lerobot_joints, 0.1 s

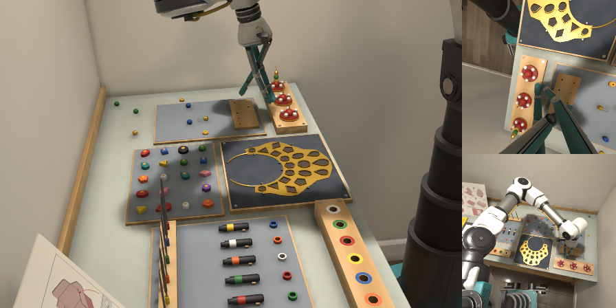R joints -52 75 -109 122 93 76 73, -361 -317 85, 12 22 -97, -45 -86 -25, 45, tips 0 76 175, -1 8 213, -2 -3 212. Torso joints 434. Base. Camera 787 -716 658, -83 21 -53, 27 96 -4
{"j1.pos": -52.4, "j2.pos": 74.6, "j3.pos": -108.8, "j4.pos": 122.1, "j5.pos": 93.4, "j6.pos": 76.3, "j7.pos": 73.2, "grip.pos": 26, "thumb_x.pos": 0.0, "thumb_y.pos": 75.9, "thumb_z.pos": 175.5, "index_x.pos": -1.2, "index_y.pos": 8.2, "index_z.pos": 212.9, "middle_x.pos": -1.5, "middle_y.pos": -2.9, "middle_z.pos": 211.9, "t1.pos": 433.9, "forward.pos": 0.0, "left.pos": 0.0, "turn_left.pos": 0.0}

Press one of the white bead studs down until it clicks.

{"j1.pos": -52.4, "j2.pos": 74.6, "j3.pos": -108.8, "j4.pos": 122.1, "j5.pos": 93.4, "j6.pos": 76.3, "j7.pos": 73.2, "grip.pos": 11, "thumb_x.pos": 0.0, "thumb_y.pos": 28.9, "thumb_z.pos": 198.5, "index_x.pos": 4.9, "index_y.pos": 5.2, "index_z.pos": 178.9, "middle_x.pos": -5.5, "middle_y.pos": 3.1, "middle_z.pos": 178.9, "t1.pos": 433.9, "forward.pos": 0.0, "left.pos": 0.0, "turn_left.pos": 0.0}
